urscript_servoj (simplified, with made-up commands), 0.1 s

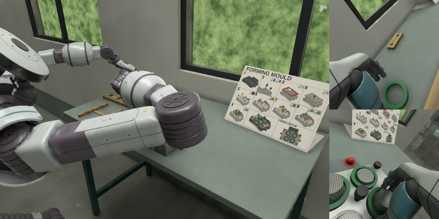R joints 148 48 -102 134 74 -108 131, 605 -186 942, 3 1 -100, 64 -77 1, 72, tips 20 11 153, 34 104 155, 9 103 154. L joints 143 65 -104 92 94 -53 5, 837 403 935, 1 -1 -100, -93 38 -1, 91, tips 21 -2 153, 34 -114 155, 9 -114 155. Torso joints 279. Base. Camera 37 -964 1511, 56 70 -44, 78 -63 -3
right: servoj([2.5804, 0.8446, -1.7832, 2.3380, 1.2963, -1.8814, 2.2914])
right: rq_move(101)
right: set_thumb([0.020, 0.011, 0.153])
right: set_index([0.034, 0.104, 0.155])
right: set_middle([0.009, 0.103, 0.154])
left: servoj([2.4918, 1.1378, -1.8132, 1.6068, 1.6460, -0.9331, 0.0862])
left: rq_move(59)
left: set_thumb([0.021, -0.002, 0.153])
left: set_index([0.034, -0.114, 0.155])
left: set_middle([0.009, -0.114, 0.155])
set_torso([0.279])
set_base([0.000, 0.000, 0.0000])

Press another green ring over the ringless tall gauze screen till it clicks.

right: servoj([2.5800, 0.8451, -1.7830, 2.3374, 1.2962, -1.8798, 2.2890])
right: rq_move(129)
right: set_thumb([0.020, 0.010, 0.153])
right: set_index([0.034, 0.104, 0.156])
right: set_middle([0.009, 0.102, 0.154])
left: servoj([2.4689, 1.1291, -1.8147, 1.6109, 1.6280, -0.9106, 0.1028])
left: rq_move(58)
set_base([0.000, 0.000, 0.0002])
